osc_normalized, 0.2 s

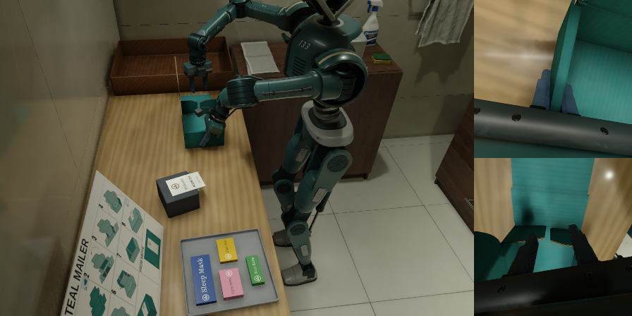R 469 -234 112, 1 1 -100, -94 -35 -1, 46. L 474 33 27, 47 3 -88, 4 -100 -1, 9. Base. Camera 505 1235 986, -10 -75 -66, -99 13 1

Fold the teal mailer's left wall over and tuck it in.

[0.006, -0.094, -0.021, -0.016, 0.008, 0.438, 0.28, 0.000, 0.000, 0.000, -0.012, 0.000, -0.001, 0.88, 0.000, 0.000, 0.000]
